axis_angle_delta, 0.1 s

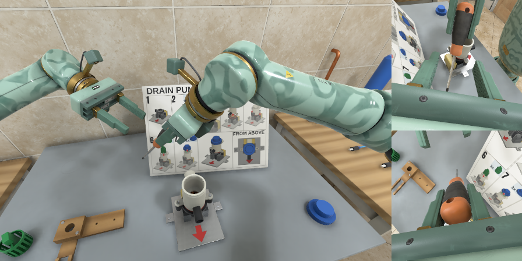R 474 117 238, 17 63 -76, 96 -27 -1, 33. L 499 207 253, -23 -85 -47, -97 26 0, 54. Base. Head 8 39. Camera 194 11 486, 77 10 -63, 13 -99 0

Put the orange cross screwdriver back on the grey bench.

right position: -0.1 0.0 -0.1; rotation: 0.19 -0.64 0.74 0.5; gripper: 2.3
left position: -0.9 -2.8 -1.5; rotation: -0.71 0.47 -0.52 0.1
base: 0.0 0.0 0.0
